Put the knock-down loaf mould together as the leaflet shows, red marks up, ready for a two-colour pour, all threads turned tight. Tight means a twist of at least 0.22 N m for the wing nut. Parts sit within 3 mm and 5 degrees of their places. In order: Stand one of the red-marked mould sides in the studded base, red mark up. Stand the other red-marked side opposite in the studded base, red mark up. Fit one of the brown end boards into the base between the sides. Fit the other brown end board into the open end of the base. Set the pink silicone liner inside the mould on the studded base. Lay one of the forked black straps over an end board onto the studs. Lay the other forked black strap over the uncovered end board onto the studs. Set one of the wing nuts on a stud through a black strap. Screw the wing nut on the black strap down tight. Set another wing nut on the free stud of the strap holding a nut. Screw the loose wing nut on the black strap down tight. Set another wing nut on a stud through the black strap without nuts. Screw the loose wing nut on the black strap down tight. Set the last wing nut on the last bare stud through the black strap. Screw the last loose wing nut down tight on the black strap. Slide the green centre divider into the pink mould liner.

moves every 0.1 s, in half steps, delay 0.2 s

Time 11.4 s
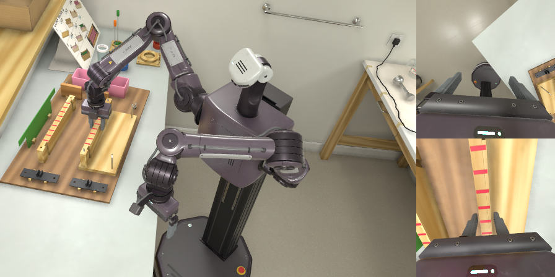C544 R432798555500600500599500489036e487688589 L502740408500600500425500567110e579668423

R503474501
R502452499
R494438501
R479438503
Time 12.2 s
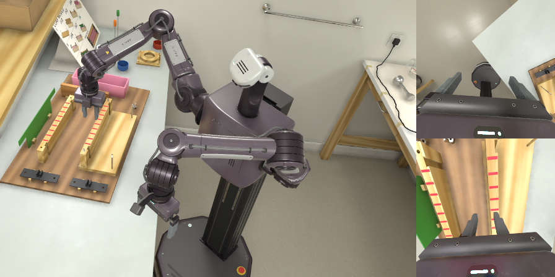C544 R423784555500600500599500489036e488685587 L503740408500600500425500567110e579668423

R403518508
R414514508e431548454
R431514507e444544457
R450516505
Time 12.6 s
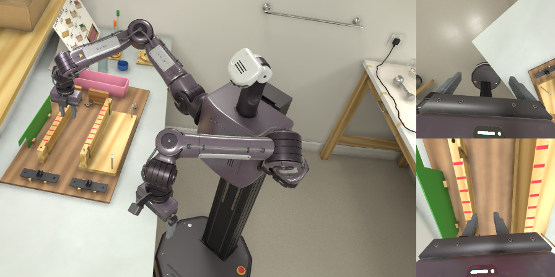C544 R400789557501600500599499489036e472692578 L502740408500600500425500567110e579668424

R471512504
R492508501
R502502499501500502500
hold
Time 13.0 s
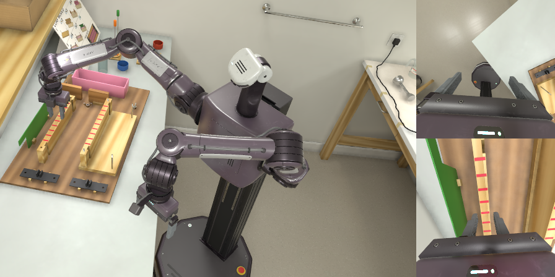C544 R390792558501600500599499489036e463698570 L502740408500600500425500567110e579668423

hold
R504498500
hold
R504506500
R506518499499500503500
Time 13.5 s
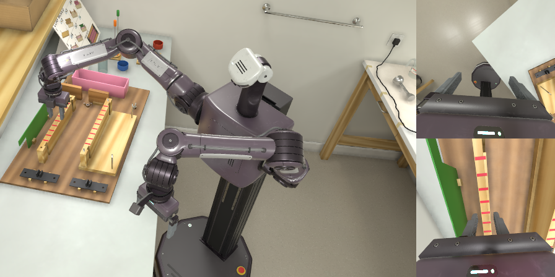C544 R390793558500600500599500488036e462699570 L502740408500600500425500567110e579668423

R506530499
R504534500
R503532503
R504528500
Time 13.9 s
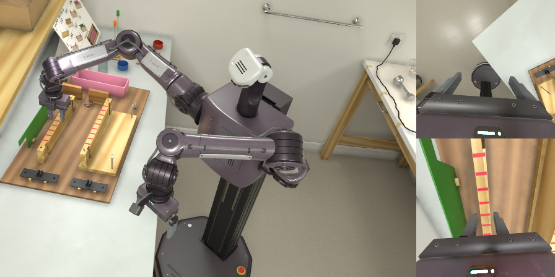C544 R390798558499600500599500489036e462702571 L502740408500600500425500567110e579668423

R504516500
hold
hold
hold
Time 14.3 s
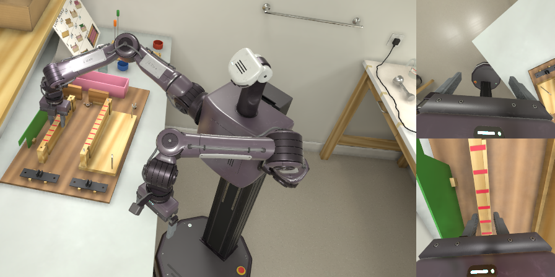C544 R390803558500600500599500488036e461704571 L502740408500600500425500567110e579668423

hold
R504498500500500500464
hold
hold
hold
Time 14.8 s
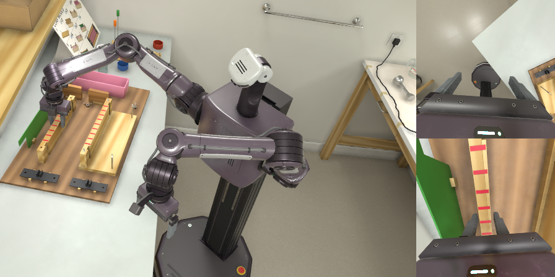C544 R390803558500600500599500488036e461704571 L502740408500600500425500567110e579668423

hold
hold
R505488502
R507464501500498500500
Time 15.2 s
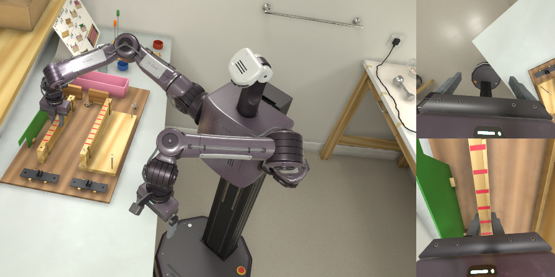C544 R390803558500600500599500488024e461704571 L502740408500600500425500567110e579668423

R508436499500494500500
R519408498500484500500
R530398498500470500500
R542408496501452502500
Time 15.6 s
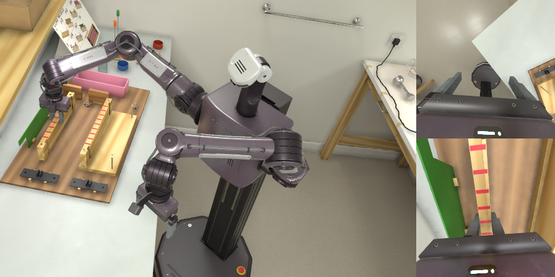C544 R391794558500600500600500492024e464698572 L502740408500600500425500567110e579668423

R554426498501438502500
R558450498500432500500
R557470496502430499500
R555480495502432499500
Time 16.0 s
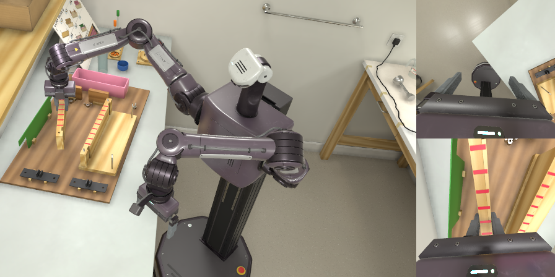C544 R400776557499600500595501532024e474686576 L502740408500600500425500567110e579668423

R555484495500432500500e538466501
R557484494500430500500
R559482495500430500500
R557482496500432500500e534492522
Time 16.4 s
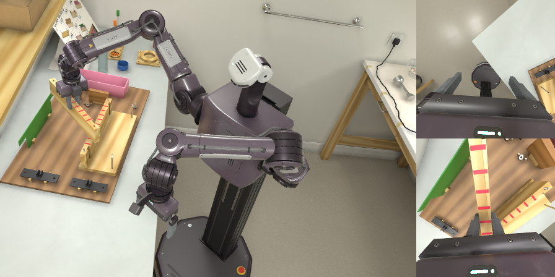C544 R410773556499600500569501572024e482680578 L502740408500600500425500567110e579668423

R556484497500432500500e528510533
R556486497500432500500e528512533
R556484497500432500500e530510528
R557482494500430500500e530508524
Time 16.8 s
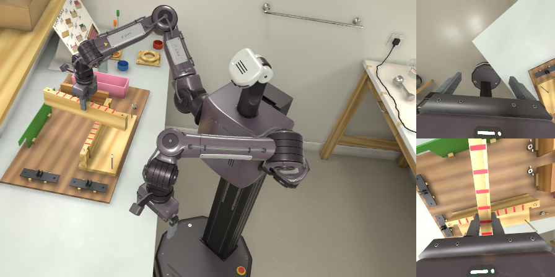C544 R423770555499600500521501598024e492677583 L502740408500600500425500567110e579668423

R557484494502430499500e533500516
R557484494502432499500e532504517
R555484495500432500500e534506518
R556484497500432500500e538496511
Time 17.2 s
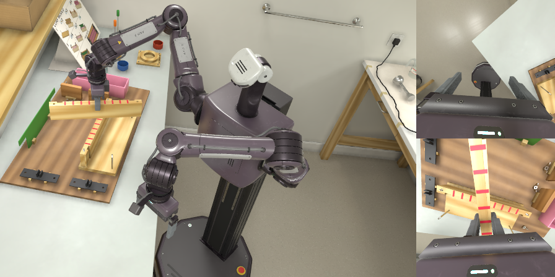C544 R435768554499600500468500595024e500678589 L502740408500600500425500567110e579668423

R557486496499432498500e535504515
R557488494499430498500e532512517
R555496495500432500500e534508511
R553508496500436500500e524520520
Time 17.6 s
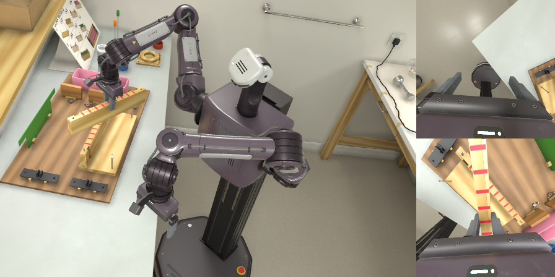C544 R447765553500600500424500565024e510679593 L502740408500600500425500567110e578668423

R547522497500444500500e512528523
R530536498500462500500e500520515
R517538499500480500500
R508524499
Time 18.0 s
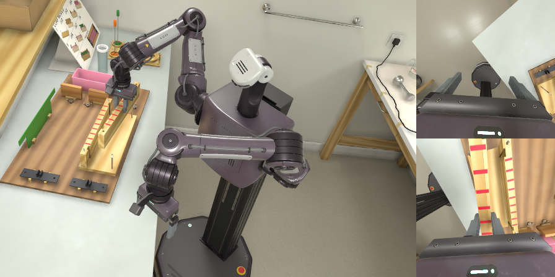C544 R458767552500600500402500521024e517683597 L502740408500600500425500567110e578668424

R504510500
hold
hold
hold
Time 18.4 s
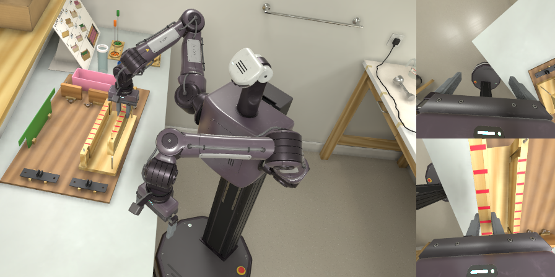C544 R459774552500600500401500512024e516685598 L502740408500600500425500567110e578668423

hold
hold
hold
R502498499
hold
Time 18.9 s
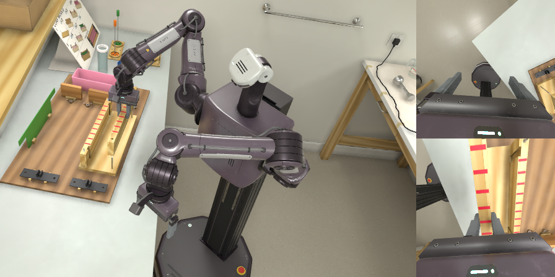C544 R459774552500600500401500512024e516685598 L502740408500600500425500567110e578668423

hold
R503496501
R503500501
R503504503
R503508503500498500500
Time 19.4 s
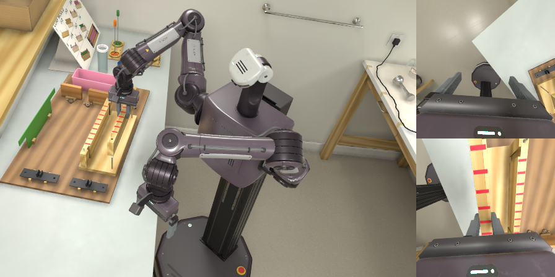C544 R459774552500600500401500512024e516685598 L502740408500600500425500567110e578668423

R503508501
R504508500
R504506500
R502506499500500500500
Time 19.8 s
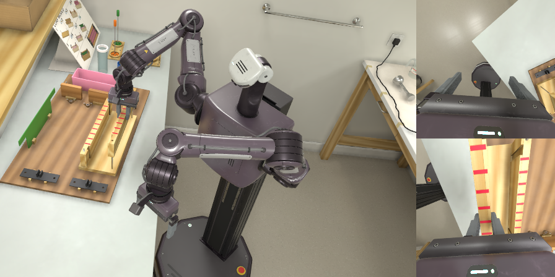C544 R459776552500600500401500511024e515686598 L502740408500600500425500567110e578668423

R502506499
R504502500
R504498500
hold
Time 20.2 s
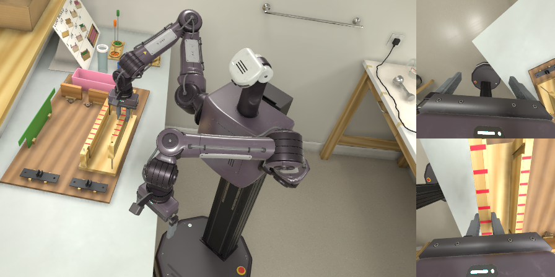C544 R459779552501600500401501511024e514686599 L502740408500600500425500567110e578668423

hold
R503518501
R503542501
R503554501
R503556501
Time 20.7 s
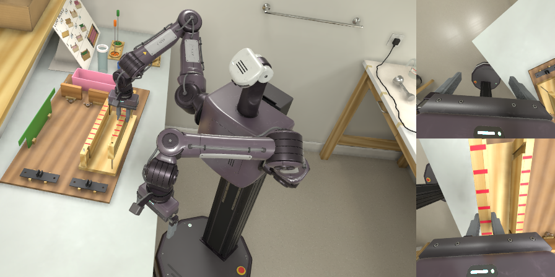C544 R459780552500600500401500511024e513686599 L502740408500600500425500567110e578668423

R504550500
R504540500
R504528500
R504516500
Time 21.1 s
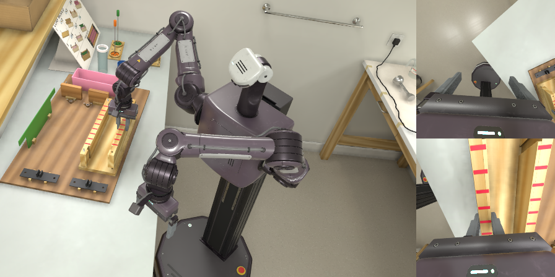C544 R459793552501600500401501511024e506689599 L502740408500600500425500567110e578668423

R502506499
hold
R503498501500500500500
hold
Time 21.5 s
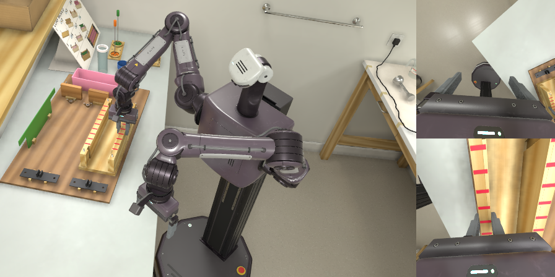C544 R459798552501600500401500511024e503690599 L502740408500600500425500567110e579668423

R503498501500500500510
R503498501500500500505
hold
hold
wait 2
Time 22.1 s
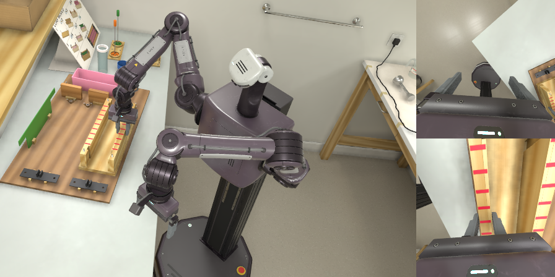C544 R459798552501600500401501511029e503690599 L502740408500600500425500567110e578668423

R504494500
R504472500
R501448502500502500500
R496434511500508500500
R486436528500520500500e534490502
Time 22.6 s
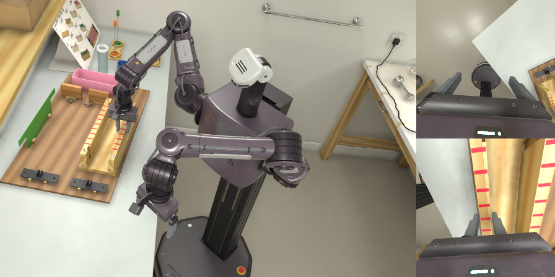C544 R459794552501600500401501511029e505689599 L502740408500600500425500567110e578668423

R469460558500542500500e523498503
R452490585500560500500
R444504600500568500500
R441508603500572500500
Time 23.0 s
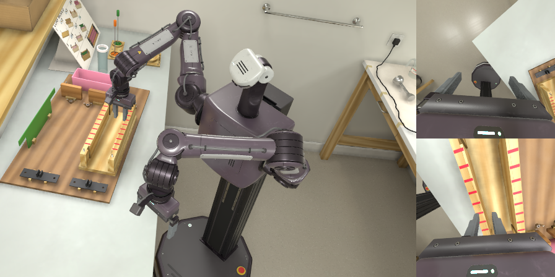C544 R454783562501600500406501535029e512687599 L503740408500600500425500567110e578668424

R444508604501574502500
R444506604503574501500
R444506604503574501500e458526504
R443508602501574502500
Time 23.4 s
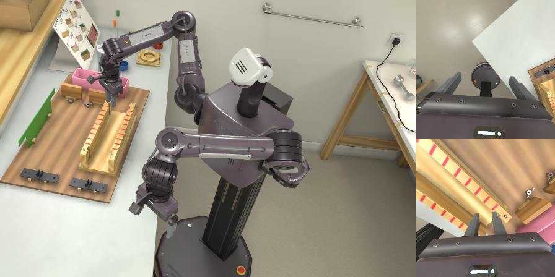C544 R440785585501600499439501579029e510688599 L502740408500600500425500567110e578668424

R442510600501572502500
R447514596503566501500
R460522573503550501500
R478526543501532502500
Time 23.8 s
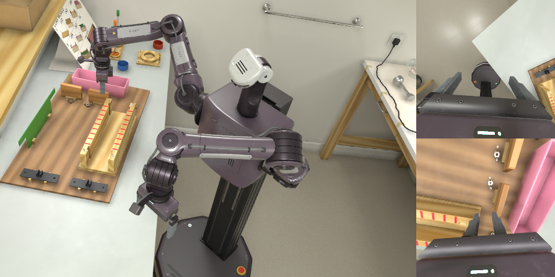C544 R427787608500600499491501600029e500694599 L502740408500600500425500567110e578668424

R491518519501516502500
R500508504
R504504498
hold
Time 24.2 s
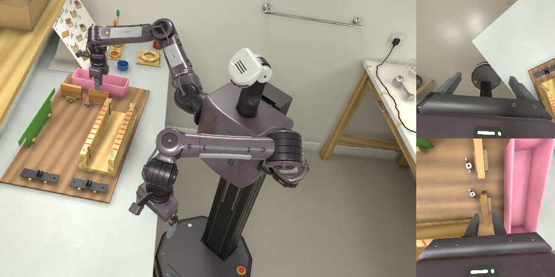C544 R422792616500600499512501599029e492699599 L502740408500600500425500567110e579668423

hold
hold
R503510501
R504524500500498500500
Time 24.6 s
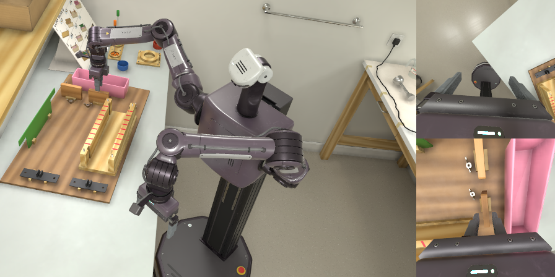C544 R422793616500600500512500599029e492700599 L502740408500600500425500567110e579668424

R502532499
R502534499
R502532499
R504524500
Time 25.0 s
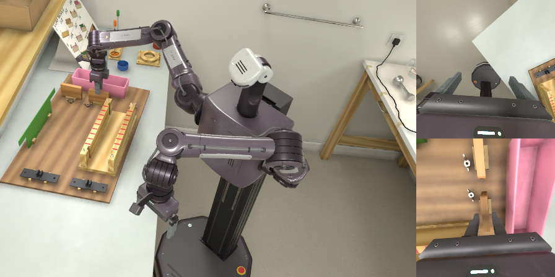C544 R422799616500600500511500599029e491701599 L502740408500600500425500567110e579668424

R504512500
hold
hold
hold
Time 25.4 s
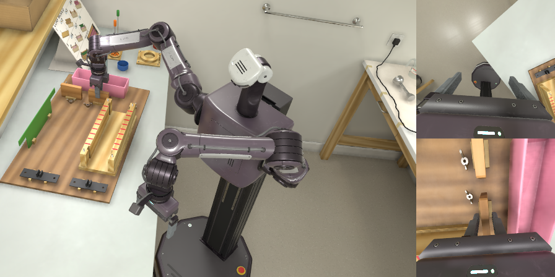C544 R422804616500600500511500599029e490704599 L502740408500600500425500567110e579668424

R502498499500500500471
hold
R503498501
hold
hold
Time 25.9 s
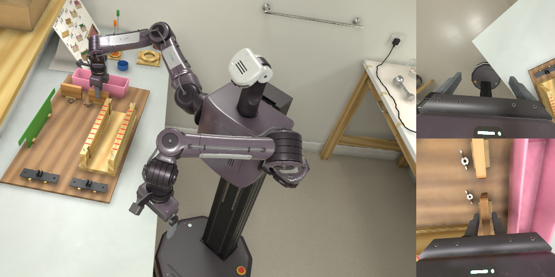C544 R422804616500600500511500599029e490704599 L502740408500600500425500567110e579668424

hold
R504494498
R505472498
R508444494e512484501
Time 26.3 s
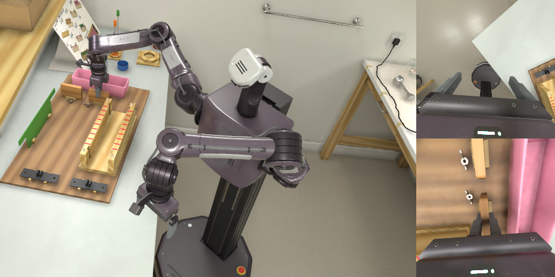C544 R422803616500600500511500599015e490704599 L502740408500600500425500567110e579668424

R522420481
R536406468e542448496
R552408450e555438491
R565420436
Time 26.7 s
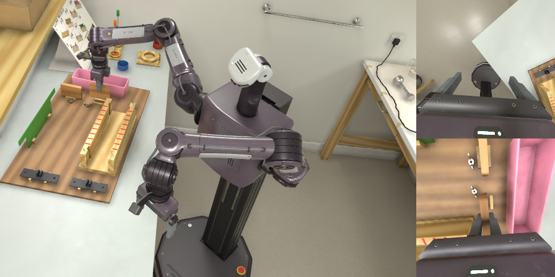C544 R425790613500600500511500599015e495699600 L502740408500600500425500567110e579668423

R573432428
R573442428
R569466434
R561494444e544510511
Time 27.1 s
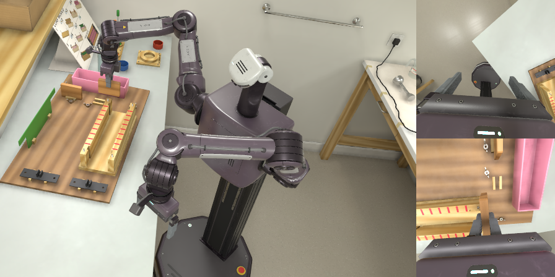C544 R439773599500600500511500599015e510688599 L502740408500600500425500567110e579668423

R540522462e520522515
R520538480
R508530494
R504514498
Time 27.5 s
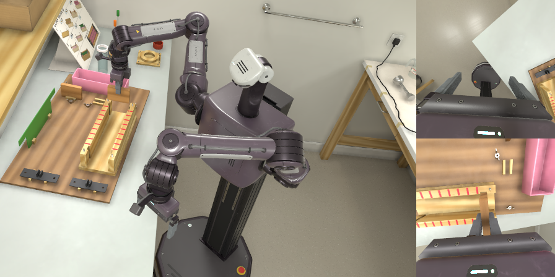C544 R449774588500600500511500599015e521688601 L502740408500600500425500567110e578668423

hold
hold
hold
hold
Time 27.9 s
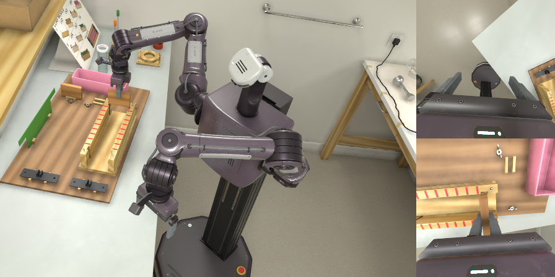C544 R450777588500600500511500599015e521690602 L502740408500600500425500567110e578668423

R503510501
R502522499
R502524499
R503526501501500502500
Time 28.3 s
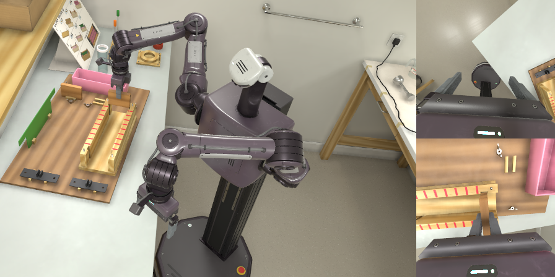C544 R450780588500600500511500599015e520691602 L502740408500600500425500567110e578668423

R504540500
R502554499
R502556499
R503548501
